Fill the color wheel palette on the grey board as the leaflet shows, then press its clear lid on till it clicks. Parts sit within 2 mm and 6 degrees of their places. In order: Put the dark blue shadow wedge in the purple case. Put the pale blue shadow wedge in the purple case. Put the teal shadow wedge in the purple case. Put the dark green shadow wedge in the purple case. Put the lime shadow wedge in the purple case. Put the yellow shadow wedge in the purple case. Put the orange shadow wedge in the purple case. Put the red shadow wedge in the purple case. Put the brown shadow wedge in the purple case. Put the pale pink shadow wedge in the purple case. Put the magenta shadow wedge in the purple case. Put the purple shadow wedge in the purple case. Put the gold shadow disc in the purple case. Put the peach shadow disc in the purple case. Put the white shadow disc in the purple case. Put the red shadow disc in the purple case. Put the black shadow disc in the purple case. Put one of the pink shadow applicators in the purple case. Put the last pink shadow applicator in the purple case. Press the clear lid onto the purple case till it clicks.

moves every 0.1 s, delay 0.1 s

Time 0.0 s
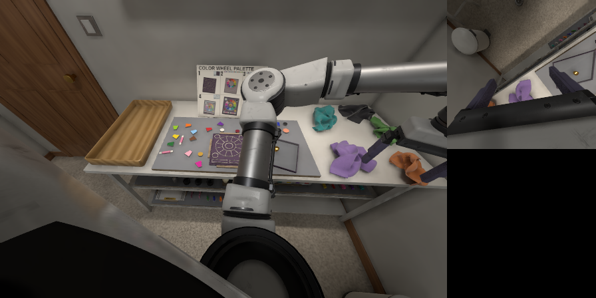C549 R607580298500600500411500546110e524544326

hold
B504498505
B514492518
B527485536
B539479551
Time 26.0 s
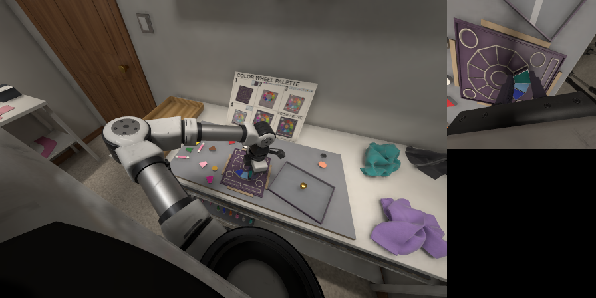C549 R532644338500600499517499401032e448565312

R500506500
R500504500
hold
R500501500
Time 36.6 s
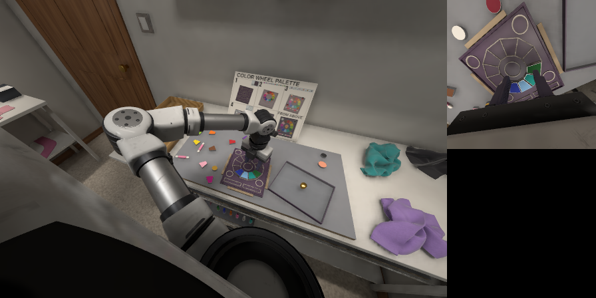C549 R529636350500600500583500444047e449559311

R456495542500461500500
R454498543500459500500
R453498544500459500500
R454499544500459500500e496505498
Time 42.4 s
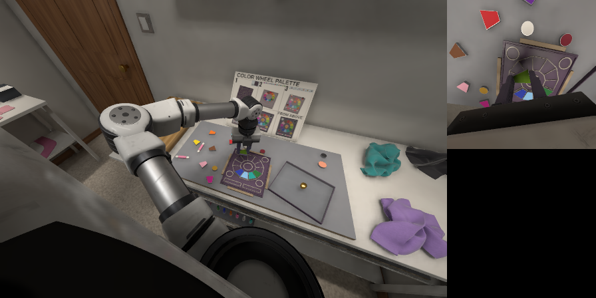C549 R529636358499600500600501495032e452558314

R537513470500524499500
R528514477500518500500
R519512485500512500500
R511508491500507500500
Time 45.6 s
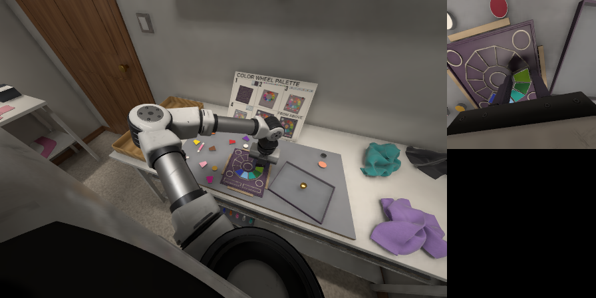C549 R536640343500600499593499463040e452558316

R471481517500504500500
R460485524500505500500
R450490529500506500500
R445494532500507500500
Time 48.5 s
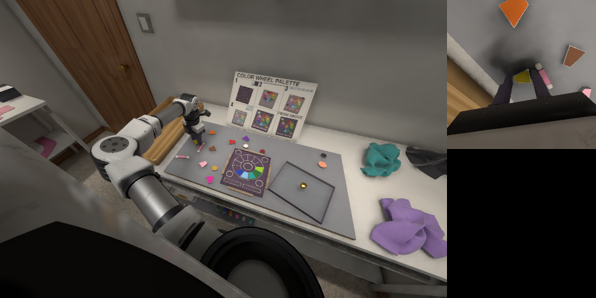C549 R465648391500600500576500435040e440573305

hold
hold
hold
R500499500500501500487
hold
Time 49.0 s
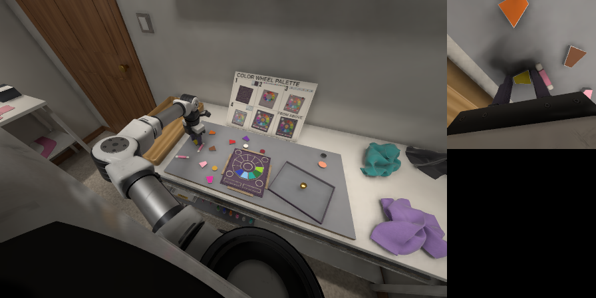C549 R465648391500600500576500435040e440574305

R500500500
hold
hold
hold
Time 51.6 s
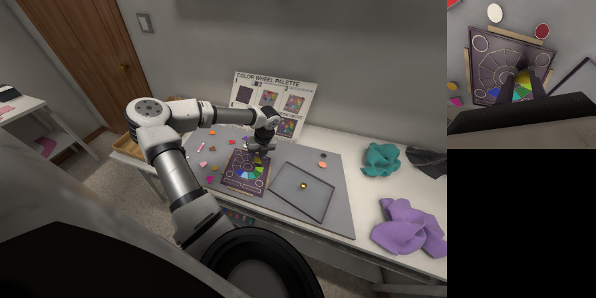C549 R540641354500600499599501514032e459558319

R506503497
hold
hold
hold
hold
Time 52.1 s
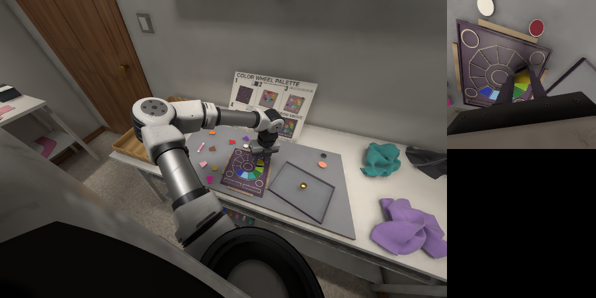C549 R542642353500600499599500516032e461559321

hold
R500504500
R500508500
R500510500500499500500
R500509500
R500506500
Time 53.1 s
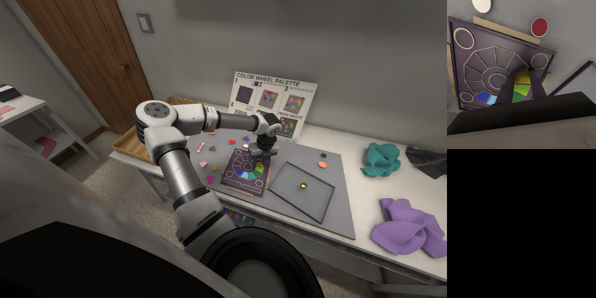C549 R542646353500600500599500517032e461561322

R500502500499500500510
R500502500499500500508
hold
hold
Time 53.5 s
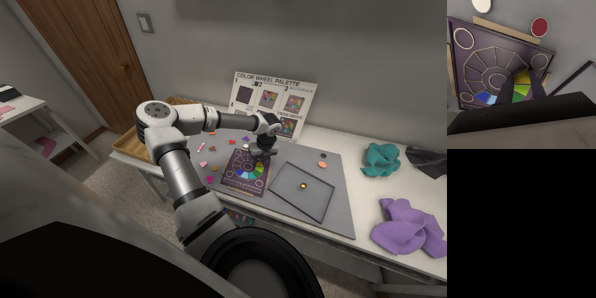C549 R542646353500600499599500517032e461561322

R500501500
hold
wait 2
R500494500500500500507
R499487501
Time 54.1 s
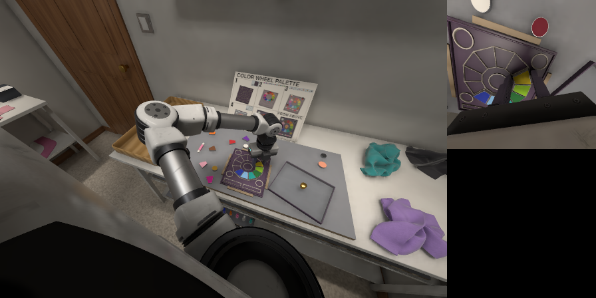C549 R542647353500600499599500517040e461561322

R494481505500502500500
R488480512500503500500
R478482521500505500500
R470486530500507500500
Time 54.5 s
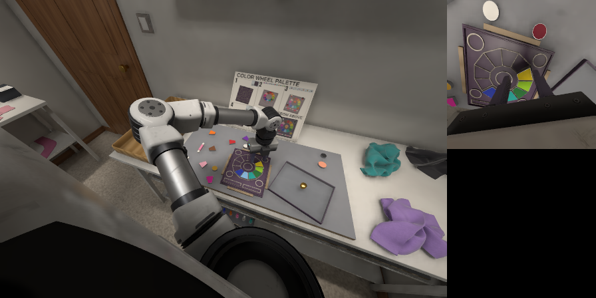C549 R539639356500600499599500514047e458558319

R463491536500508500500
R460495539501509500500
R459498541501509501500
R458499541500509501500e494513499
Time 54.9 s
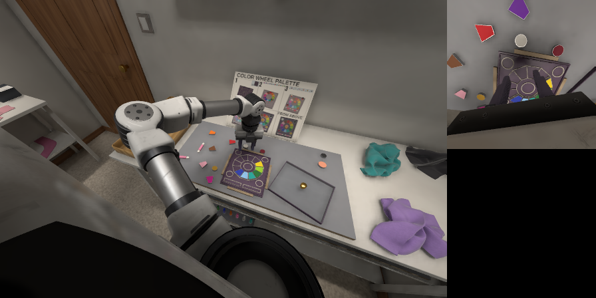C549 R526636370501600499600499503047e454559316

R458500541500509500500e496512500
R458501541501510500500e499510502
R459501541501510500500e503510505
R459503541501509501500e506513508
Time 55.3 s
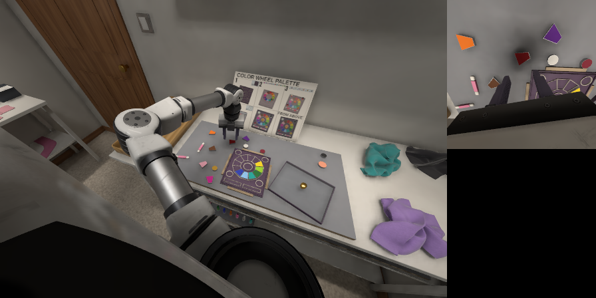C549 R502632386500600499599500486047e448561314

R461507538501508501500
R466511534501508500500
R473514527500507500500
R480514521500505501500
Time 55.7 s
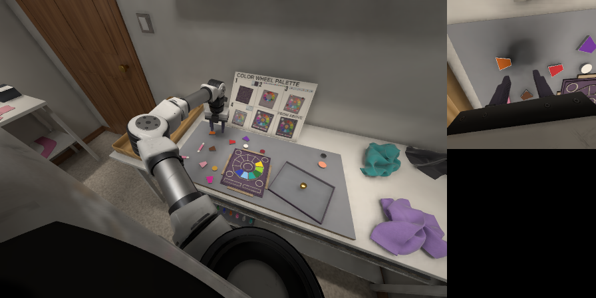C549 R490639404501600500597499476047e457571321

R489510513501503501500
R495505507
R498502503
hold
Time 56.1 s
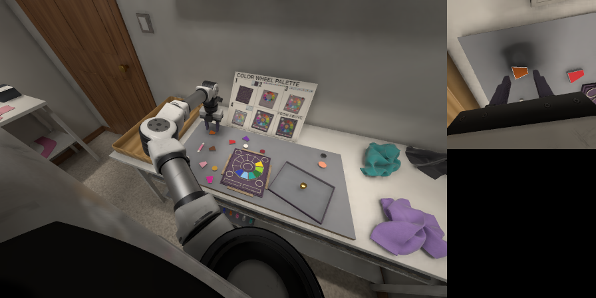C549 R482639406500600500596500471047e454570320

R500500500
hold
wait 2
R500505499
R500509499
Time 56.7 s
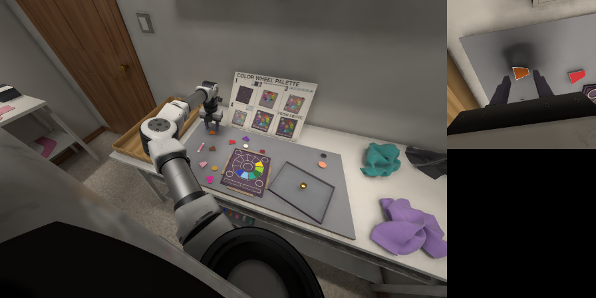C549 R486643409500600500596500473047e459573323

R500511499
R500510500
R500508500
R500506500
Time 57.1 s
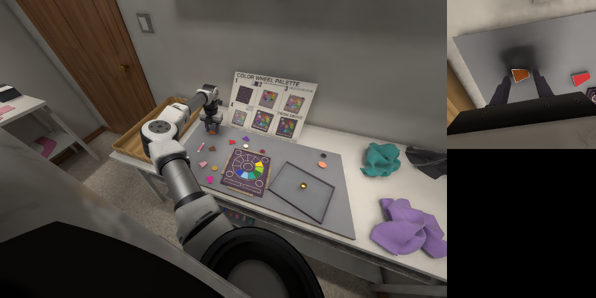C549 R486647408500600500596500473047e459575323

hold
R500501500
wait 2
R500500500500500500480
hold
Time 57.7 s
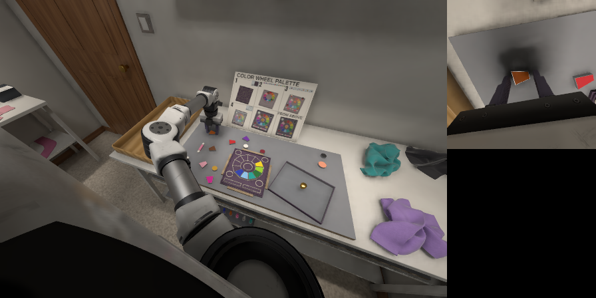C549 R486648408500600500596500473047e459576323

hold
hold
hold
hold
R500497500500500500494
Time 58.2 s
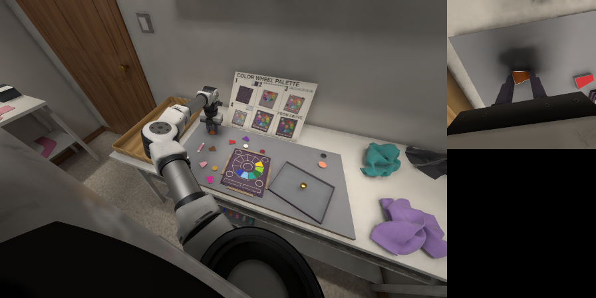C549 R486648408500600500596500473032e459576323

R500491500
R503484497500504500500
R508480493500510500500
R516480486500518500500
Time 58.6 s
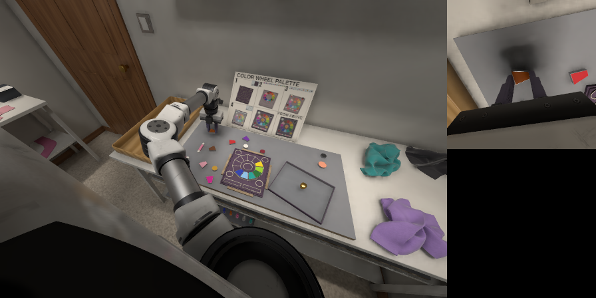C549 R483639404500600500594501465032e453570319

R525483477500528500500
R532487470499537500500
R537491466499542500500
R539495464499545500500
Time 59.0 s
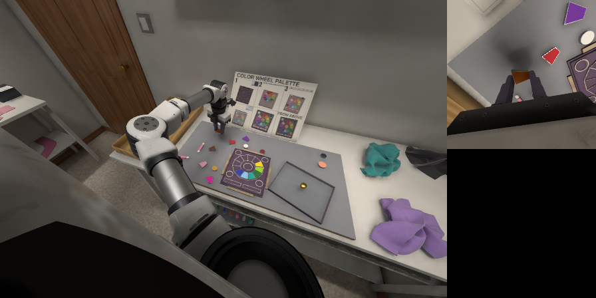C549 R497637398499600501573501432032e455569319

R541498463499547500500
R541499463499547500500
R541500463499546500500
R540500463499546500500
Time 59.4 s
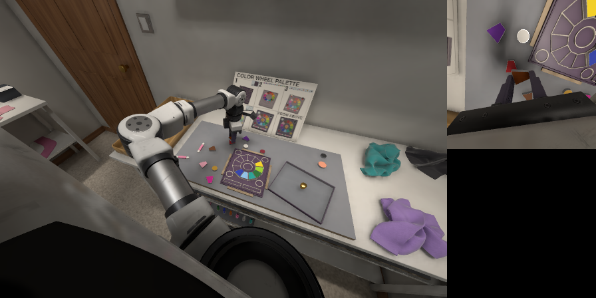C549 R514636382499600501515501401032e452567317

R540501463499546500500
R539504465499544500500
R536508468499541500500
R530511473499535499500
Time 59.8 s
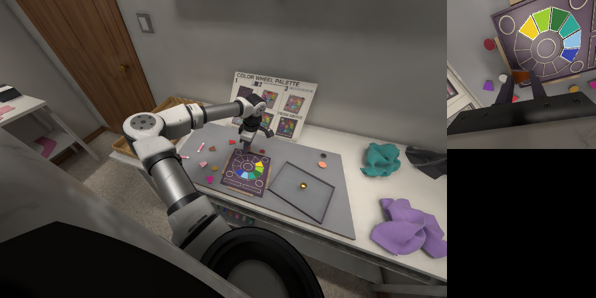C549 R532638366499600500445500416032e456568319

R523512478500527499500
R516511485500518500500
R509507492500510500500
R504504497499504500500
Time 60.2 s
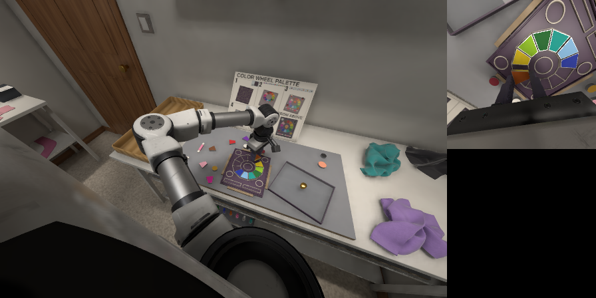C549 R539642359500600500424500435032e458570321

hold
R500500500500500500500
hold
R500500500
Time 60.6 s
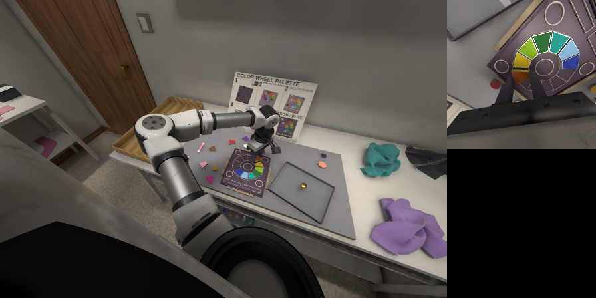C549 R540642359500600500423500436032e458570322

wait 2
R500503500
R499507501
R499509501
R499508501
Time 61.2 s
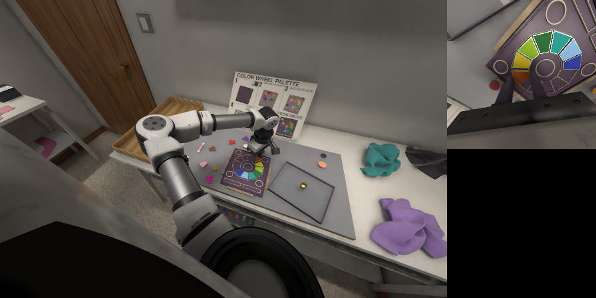C549 R540645359500600500423500436032e458571322

R499506500
R500505500
R500503500
hold
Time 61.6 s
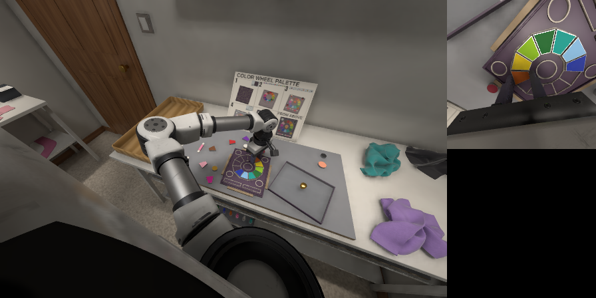C549 R540646359500600500423500436032e458572322

hold
R500501500500500500510
R500501500500500500508
hold
R500501500
hold
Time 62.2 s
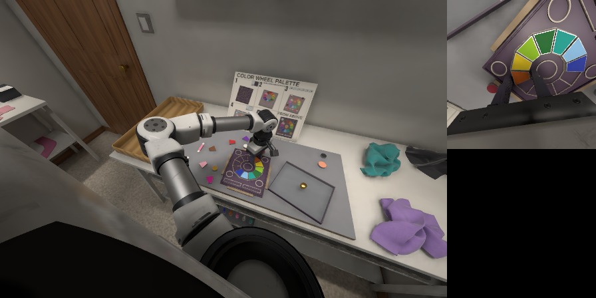C549 R540647359500600500423500436042e458573322

hold
hold
hold
R500494500500500500507
R500488500500499500500
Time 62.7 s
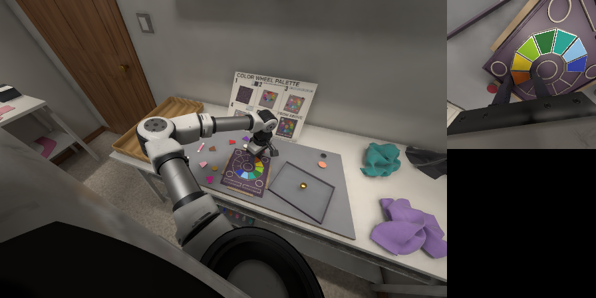C549 R540646359500600500423500436040e458572322

R498484502500494500500
R495485506500487500500
R491489511500476500500
R487493515500468500500
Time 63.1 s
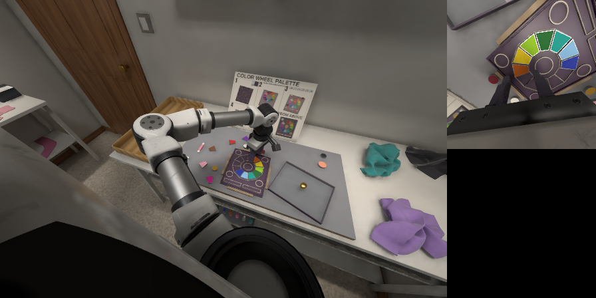C549 R538640361500600500432500427047e458569321

R484497518500461500500e496500497
R484499519500457500500
R484500520500455500500
R483499520500454500500
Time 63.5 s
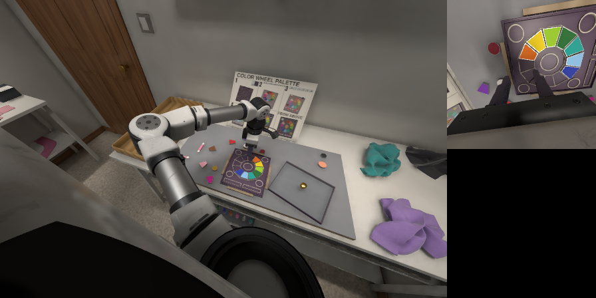C549 R532639368500600500483500401047e456569320

R482500520500454500500
R483500521501454500500
R483500521501455500500
R483500520500455500500
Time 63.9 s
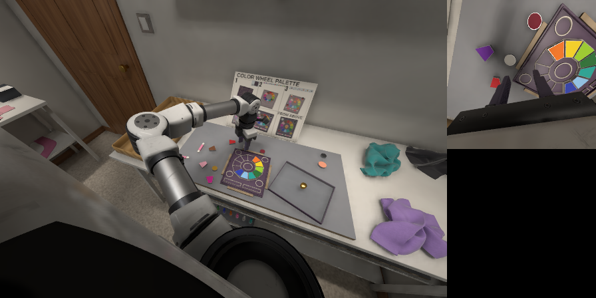C549 R524639378500600500555500416047e456567319

R483500519500455500500
R484500520500455500500
R484501519501458500500
R486503517500462500500
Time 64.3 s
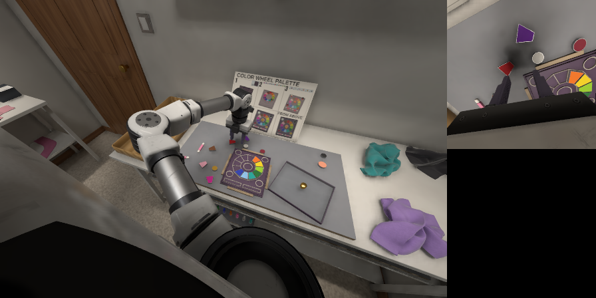C549 R517639386500600500594500466047e457566320

R489506513500470500500
R493509510500478500500
R495508506501487500500
R497505503501493500500
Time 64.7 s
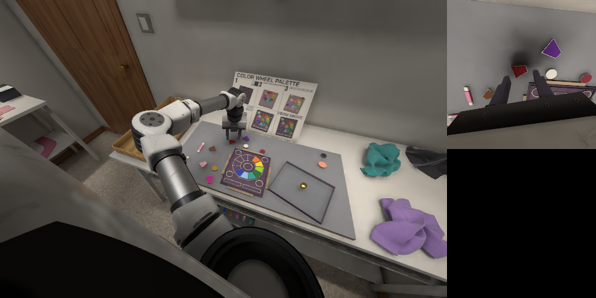C549 R513642390500600500600500499047e458567321

hold
hold
R500500500
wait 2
R500505500
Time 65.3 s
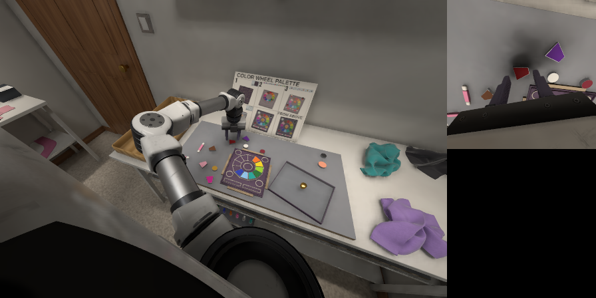C549 R513643391500600500600500501047e457568321

R501509500
R501511500
R501510500
R500508500
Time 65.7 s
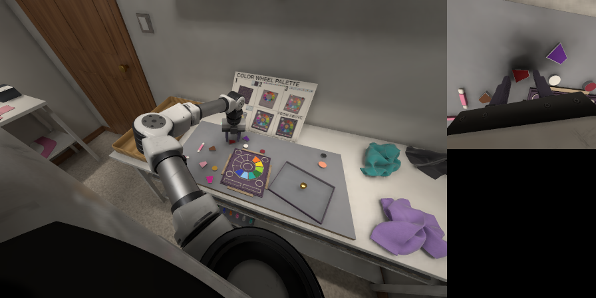C549 R513647391500600500600500501047e458569321

R500506500
hold
R500501500
hold
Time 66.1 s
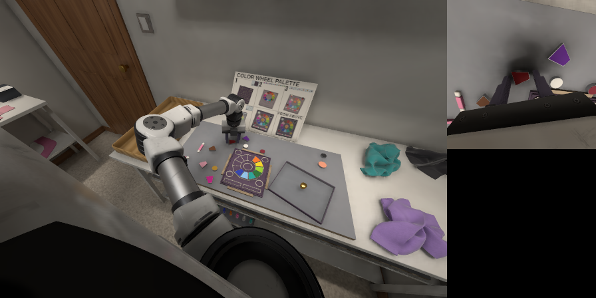C549 R513648391500600500600500501047e458570321

hold
R500500500499500500480
hold
hold
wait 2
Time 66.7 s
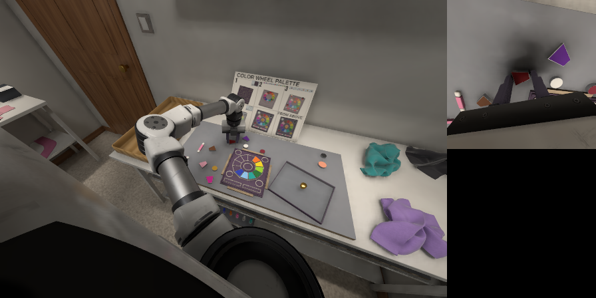C549 R513648391500600499600500501032e458570321

hold
R500497500500500500494
R500491500
R501486498500503500500
R503483495500509500500
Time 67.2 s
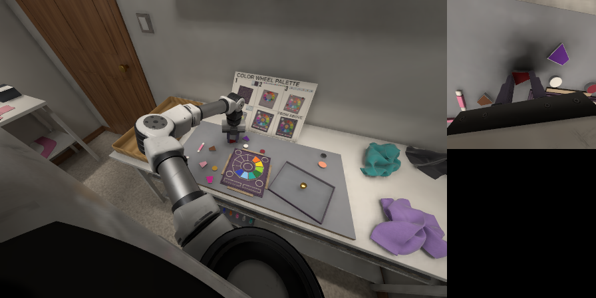C549 R513647391500600499600500501032e458570321

R507484490500519500500
R512488485500530500500
R515493480500539500500
R517497477500545500500
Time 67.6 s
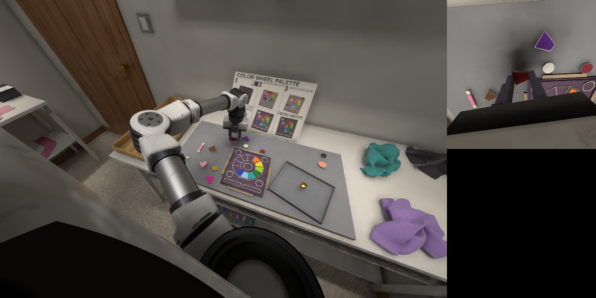C549 R516640387500600500597500475032e457566320

R518499476500548500500
R519500476500549500500
R519500476499549500500e497506499
R519500476499549500500
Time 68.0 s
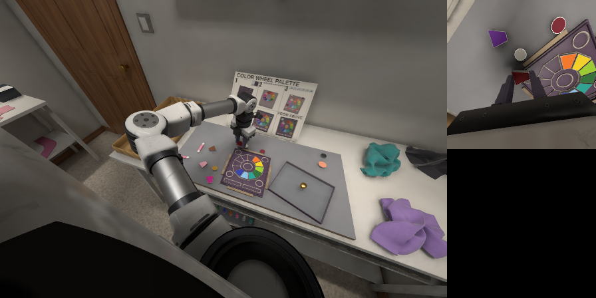C549 R523640377500600500560500420032e455566319

R518500477500547500500
R516501478500544500500
R514502481500537500500
R511505485499528500500
